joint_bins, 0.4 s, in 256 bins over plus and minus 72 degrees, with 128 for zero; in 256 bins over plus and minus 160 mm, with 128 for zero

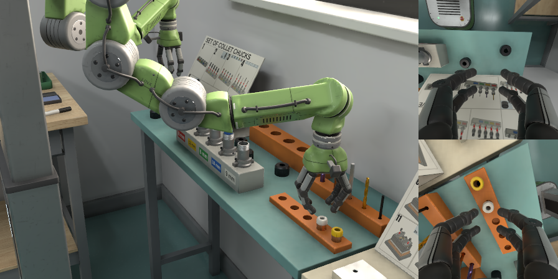R joints 28 -6 51 53 138 121 -48, 468 -403 70, 0 0 -100, -93 37 0, 33, tips 18 -24 146, 18 24 146, -18 23 146, -18 -23 146. L joints 32 -12 70 55 61 -149 -61, 441 422 188, 1 0 -100, 0 100 0, 42, tips 18 29 146, 18 -29 147, -18 -29 146, -18 29 146. Torso joints 847. Base. Camera -199 -1179 655, 41 83 -39, 89 -45 -1

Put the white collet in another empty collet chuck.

128 130 123 128 131 122 132 57 128 130 128 128 125 128 128 126 128 128 130 128 128 128 128 128 128 128 128 84 128 128 128 128 128 128 128 128 128 128 128 128 128 128 128 128
